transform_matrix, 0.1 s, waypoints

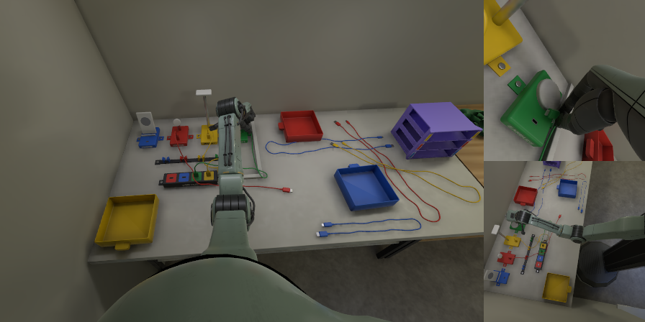R 791 -265 35, -6 -42 -90, 97 -23 4, 0, tips 19 49 149, 22 65 151, 8 52 81, -14 49 73. Base. Head -17 51. Camera 102 -22 720, 60 -18 -78, -29 -96 0
matrix: 0.222 0.973 -0.063 0.791 0.877 -0.228 -0.422 -0.265 -0.425 0.038 -0.904 0.035; gripper: 0.000; thumb: 0.019 0.049 0.149; index: 0.022 0.065 0.151; middle: 0.008 0.052 0.081; ring: -0.014 0.049 0.073
base: 0.000 0.000 0.000
head: -0.298 0.899

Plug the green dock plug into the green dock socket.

matrix: 0.222 0.973 -0.063 0.786 0.877 -0.228 -0.422 -0.263 -0.425 0.038 -0.904 0.060; thumb: 0.020 0.058 0.147; index: 0.023 0.057 0.148; middle: 0.008 0.053 0.080; ring: -0.014 0.050 0.071
head: -0.295 0.898
